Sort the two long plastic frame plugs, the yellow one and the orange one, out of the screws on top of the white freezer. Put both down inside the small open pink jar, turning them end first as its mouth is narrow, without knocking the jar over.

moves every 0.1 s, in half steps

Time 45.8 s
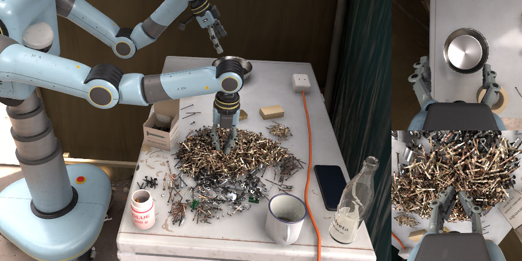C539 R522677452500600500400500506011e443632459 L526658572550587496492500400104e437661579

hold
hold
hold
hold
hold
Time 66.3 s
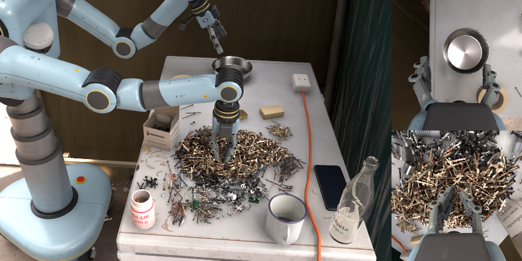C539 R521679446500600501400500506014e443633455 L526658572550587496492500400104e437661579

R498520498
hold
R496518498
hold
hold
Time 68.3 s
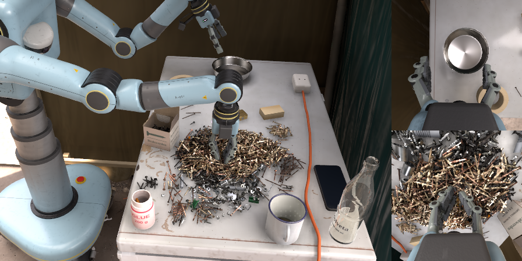C539 R521680446501600501400501506013e443633455 L526658572550587496492500400104e437661579

hold
hold
hold
hold
hold
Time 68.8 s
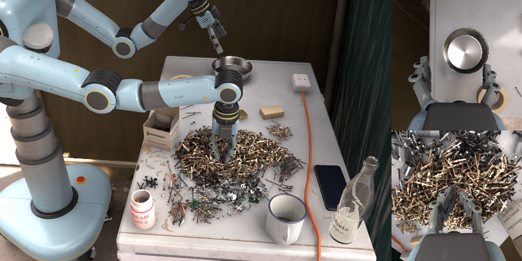C539 R521680446501600501400501506013e443633455 L526658572550587496492500400104e437661579

hold
hold
hold
hold
hold
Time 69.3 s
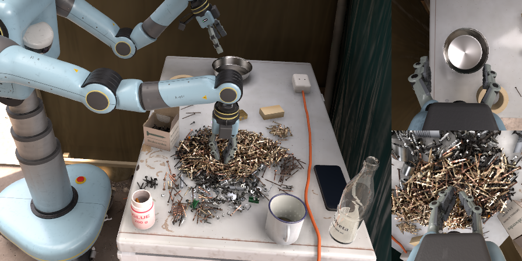C539 R521680446501600501400501506013e443633455 L526658572550587496492500400104e437661579

hold
hold
hold
hold
hold
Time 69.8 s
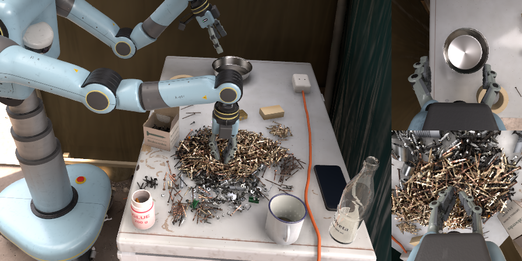C539 R521680446501600501400501506013e443633455 L526658572550587496492500400104e437661579

hold
hold
hold
hold
hold
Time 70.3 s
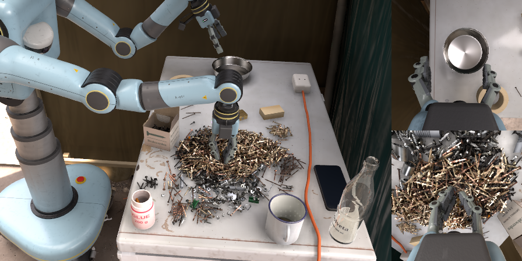C539 R521680446501600501400501506013e443633455 L526658572550587496492500400104e437661579

hold
hold
hold
hold
hold
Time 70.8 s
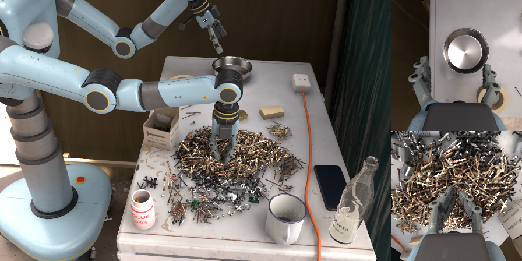C539 R521680446501600501400501506013e443633455 L526658572550587496492500400104e437661579

hold
hold
hold
hold
hold
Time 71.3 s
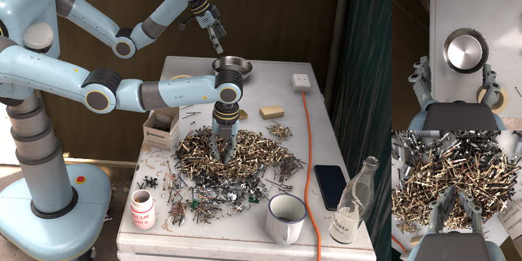C539 R521680446501600501400501506013e443633455 L526658572550587496492500400104e437661579

hold
R497514492
R498514484
R497514476
R495514471
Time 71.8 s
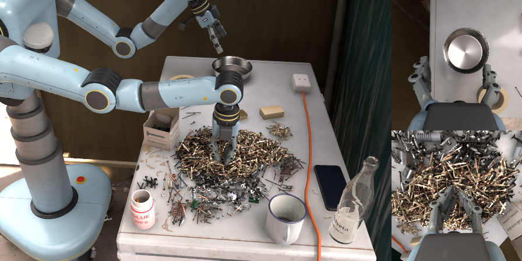C539 R521680444500600501400500506013e443633454 L526658572550587496492500400104e437661579

R495512471
R497512472
R497512476
R496512481 L500500500
hold
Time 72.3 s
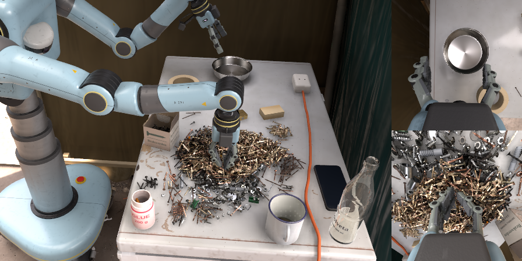C539 R521680439501600501400500506011e443632451 L526658572550587496492500400104e437661579

hold
L500500498
hold
R496508496
hold
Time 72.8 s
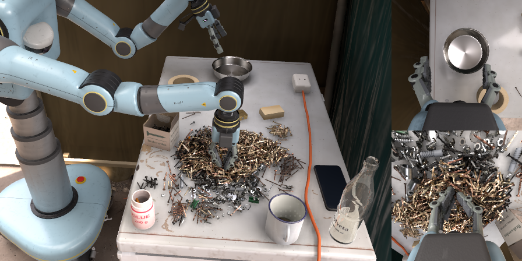C539 R521680439501600501400501506011e443632451 L526658572550587496492500400104e437661579

hold
hold
hold
R496510496500502502540
R496510500500502502540
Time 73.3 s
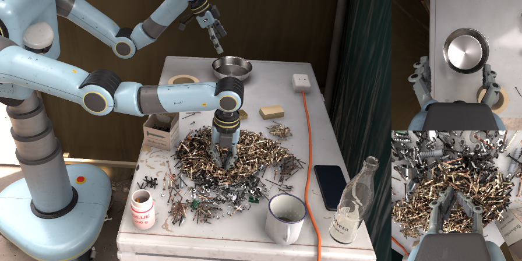C539 R521680438500600501400500506012e443632451 L526658572550587496492500400104e437661579

R494512501500500502540
R495514506500500500532
R495514506
R495514506
R496514504
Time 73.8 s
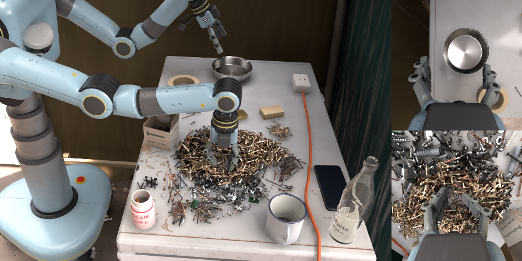C539 R520681439501600501400501507049e442635451 L526658572550587496492500400104e437661579

R496514504
hold
R498514504500500502506
hold
hold
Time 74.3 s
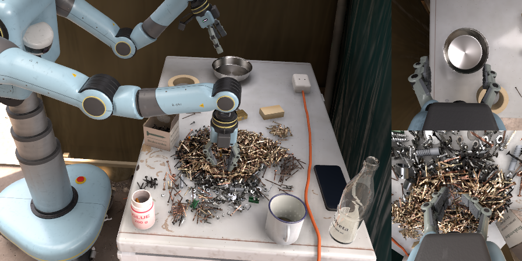C539 R520681439502600500400502507049e442636452 L526658572550587496492500400104e437661580

hold
hold
hold
hold
R496512504
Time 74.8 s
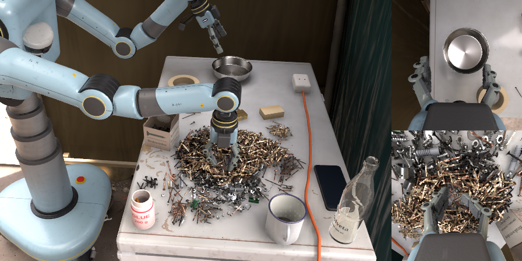C539 R520681439502600500400502507049e442636452 L526658572550587496492500400104e437661580

hold
hold
hold
hold
R500498504500498502490
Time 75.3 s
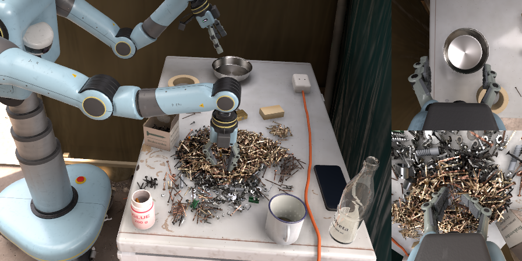C539 R520681439502600500400502507049e441636452 L526658572550587496492500400104e437661579

R504486504
R512484505500500498460
R517488506500500496460
R514502505500500496460
R508508503500500498468
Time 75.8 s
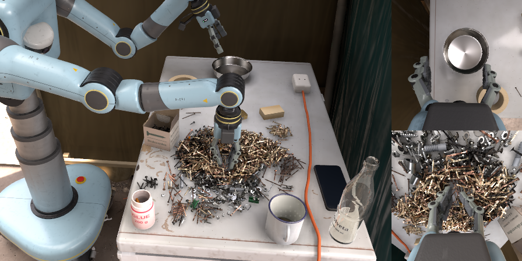C539 R523679440503600500400503507015e443631452 L526658572550587496492500400104e437661579

R502516502
R502516500
R500512500
hold
hold
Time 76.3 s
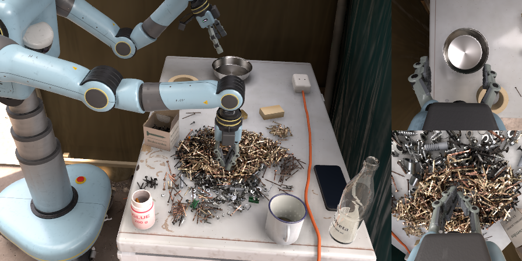C539 R524681440503600500400503507000e443630453 L526658572550587496492500400104e437661579

hold
hold
hold
hold
hold
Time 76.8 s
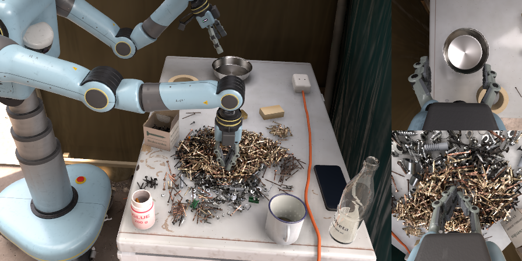C539 R524681440504600500400504507000e443630452 L526658572550587496492500400104e437661579

hold
hold
hold
hold
hold
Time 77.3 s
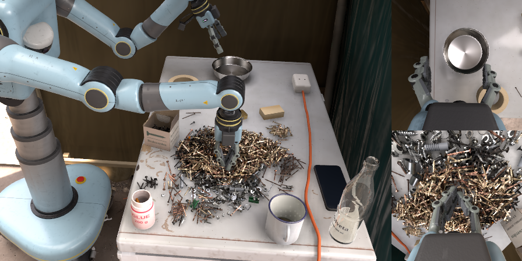C539 R524681440504600500400504507000e443630452 L526658572550587496492500400104e437661579

hold
hold
hold
hold
hold
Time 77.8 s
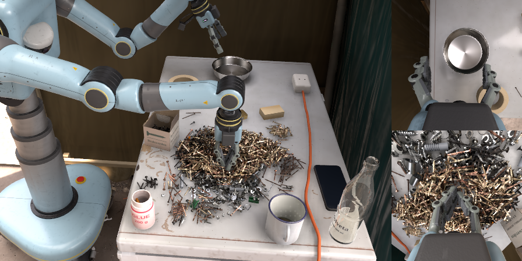C539 R524681440504600500400504507000e443630452 L526658572550587496492500400104e437661579

hold
hold
hold
hold
hold
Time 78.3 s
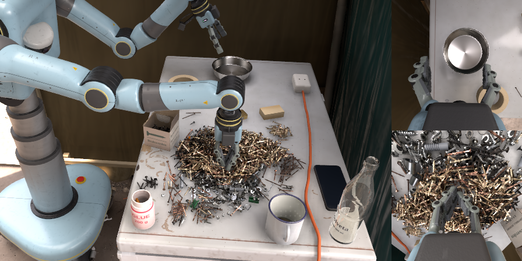C539 R524681440504600500400504507000e443630452 L526658572550587496492500400104e437661579

hold
hold
hold
hold
hold
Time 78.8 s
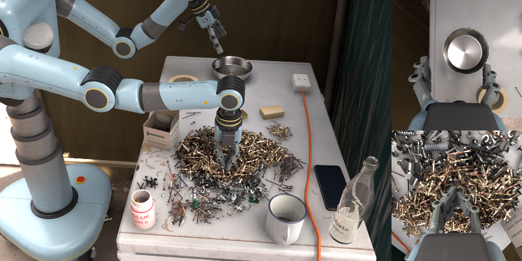C539 R524681440504600500400504507000e443630452 L526658572550587496492500400104e437661579

hold
hold
hold
hold
hold
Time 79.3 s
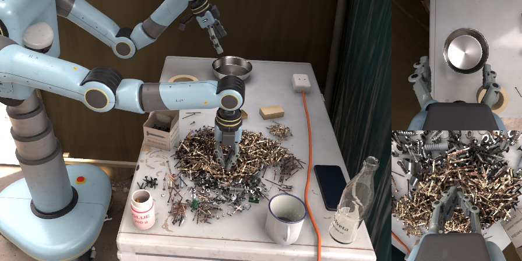C539 R524681440504600500400504507000e443630452 L526658572550587496492500400104e437661579

hold
hold
hold
hold
hold
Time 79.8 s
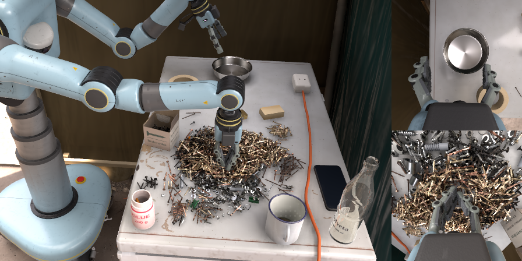C539 R524681440504600500400504507000e443630452 L526658572550587496492500400104e437661579

hold
hold
hold
hold
hold
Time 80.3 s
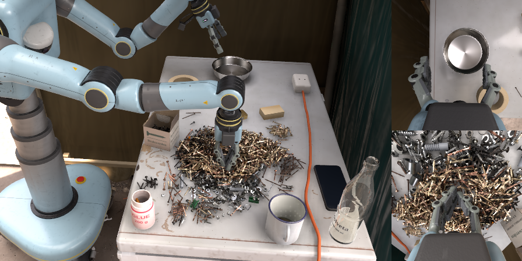C539 R524681440504600500400504507000e443630452 L526658572550587496492500400104e437661579

hold
hold
hold
hold
hold
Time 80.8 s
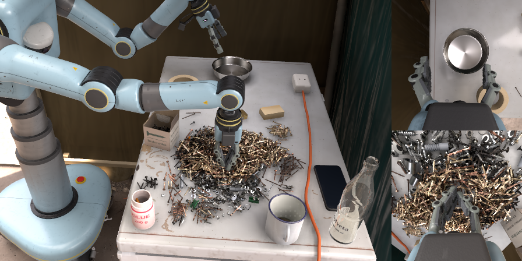C539 R524681440504600500400504507000e443630452 L526658572550587496492500400104e437661579

hold
hold
hold
hold
hold
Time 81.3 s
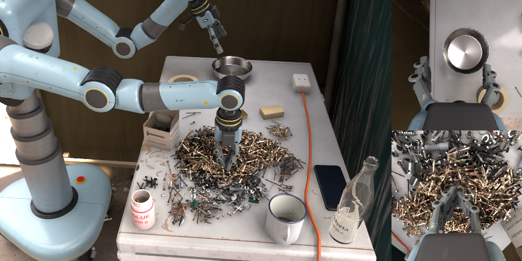C539 R524681440504600500400504507000e443630452 L526658572550587496492500400104e437661579

hold
hold
hold
hold
hold
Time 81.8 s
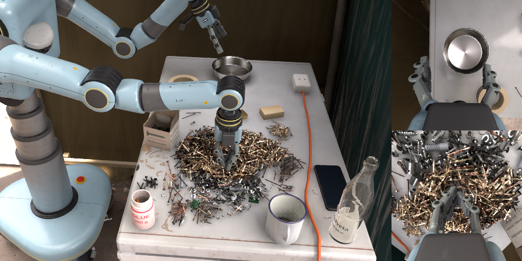C539 R524681440504600500400504507000e443630452 L526658572550587496492500400104e437661579

hold
hold
hold
hold
hold
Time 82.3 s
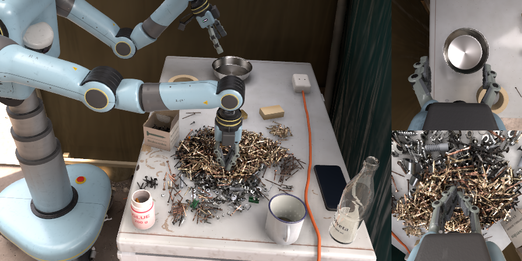C539 R524681440504600500400504507000e443630453 L526658572550587496492500400104e437661579

hold
hold
hold
hold
hold
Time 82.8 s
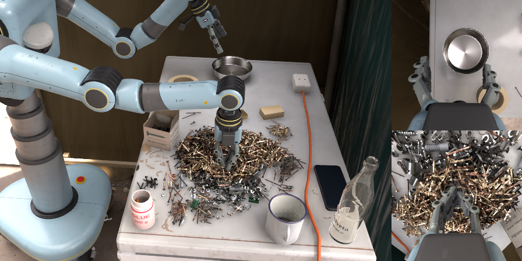C539 R524681440504600500400504507000e443630453 L526658572550587496492500400104e437661579

hold
hold
hold
hold
hold
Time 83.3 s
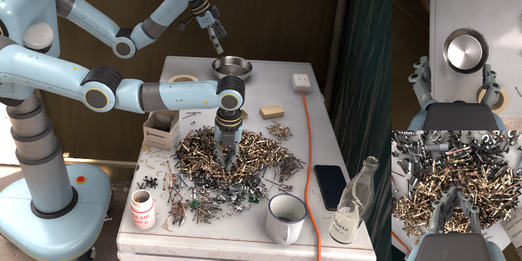C539 R524681440504600500400504507000e443630453 L526658572550587496492500400104e437661579

hold
hold
hold
hold
hold
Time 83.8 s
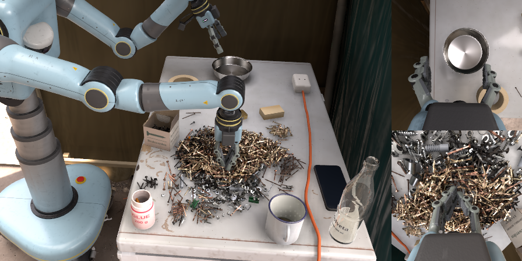C539 R524681440504600500400504507000e443630453 L526658572550587496492500400104e437661579

hold
hold
hold
hold
hold
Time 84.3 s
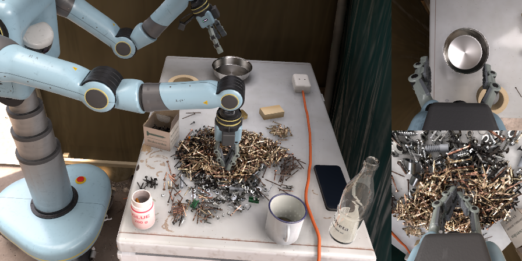C539 R524681440504600500400504507000e443630453 L526658572550587496492500400104e437661579

hold
hold
hold
hold
hold
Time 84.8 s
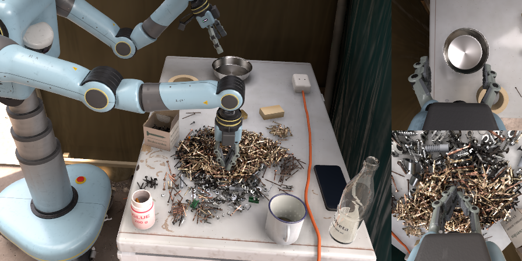C539 R524681440504600500400504507000e443630453 L526658572550587496492500400104e437661579

hold
hold
hold
hold
hold
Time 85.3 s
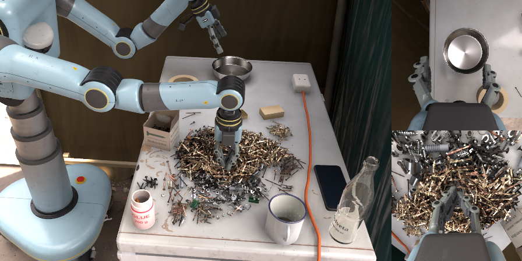C539 R524681440504600500400504507000e443630453 L526658572550587496492500400104e437661579

hold
hold
hold
hold
hold
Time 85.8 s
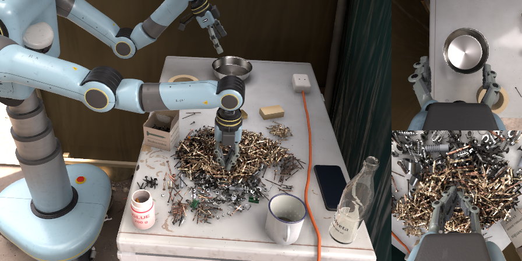C539 R524681440504600500400504507000e443630453 L526658572550587496492500400104e437661579

R494508501
R490508501
R486508501
R484506500
R480508502
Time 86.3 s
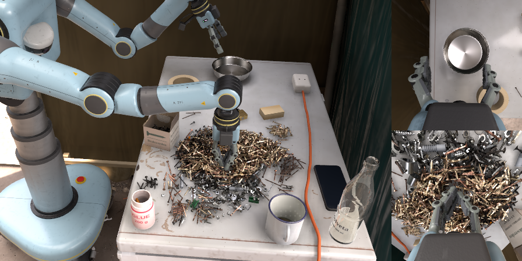C539 R522681441504600500400504506000e442635452 L526658572550587496492500400104e437661579

R480508502
R480508500
R480508500
R480508500
R482508500
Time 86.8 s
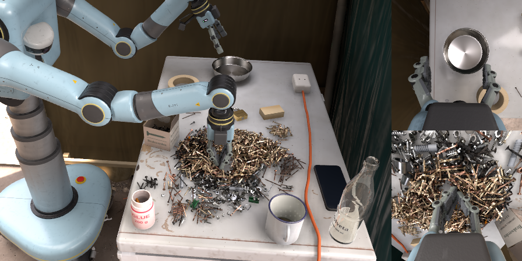C539 R519681441505600500400505506000e439642452 L526658572550587496492500400104e437661579

hold
hold
hold
hold
hold
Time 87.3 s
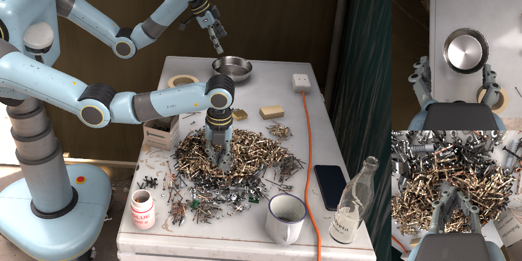C539 R518681441504600500400504506000e439643452 L526658572550587496492500400104e437661579

hold
hold
hold
hold
hold
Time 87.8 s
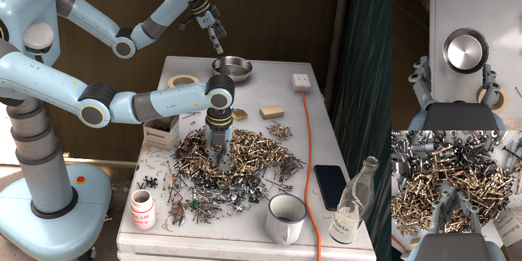C539 R518681441504600500400504506000e439643452 L526658572550587496492500400104e437661579

hold
hold
R500508500500500502516
R506508499
R508508499
